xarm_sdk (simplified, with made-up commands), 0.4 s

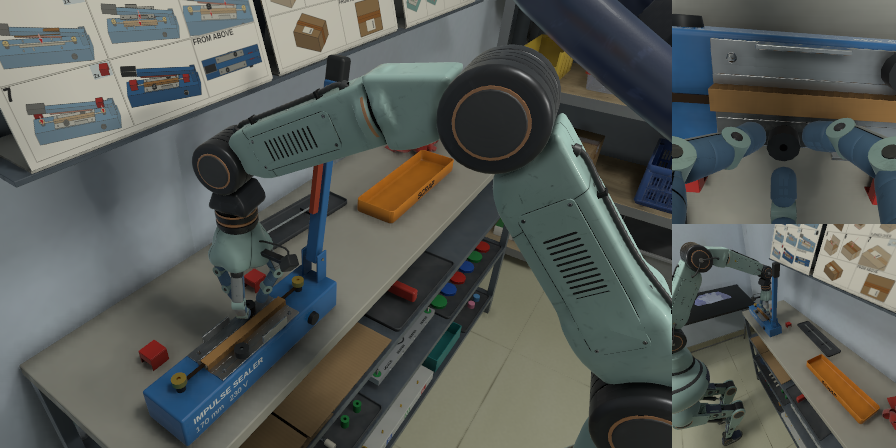R 503 88 933, 0 -1 -100, 45 89 -1, 29, tips 0 -22 147, 20 11 146, -20 11 147. Base. Camera 51 494 1489, 47 -68 -57, -82 -58 1
arm.set_servo_cartesian([503.0, 87.9, 932.7, -179.6, 0.0, 153.4])
arm.set_gripper_position(172)
arm.move_thumb(0.0, -22.1, 146.6)
arm.move_index(19.6, 11.0, 146.4)
arm.move_middle(-19.6, 11.0, 146.6)
base.move(0.0, 0.0, 0.0)

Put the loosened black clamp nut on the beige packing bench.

arm.set_servo_cartesian([503.0, 87.9, 927.3, -179.6, 0.1, 142.5])
arm.set_gripper_position(174)
arm.move_thumb(0.0, -22.0, 146.6)
arm.move_index(20.2, 11.5, 146.3)
arm.move_middle(-19.5, 10.9, 146.7)
base.move(-0.1, 0.0, 0.0)
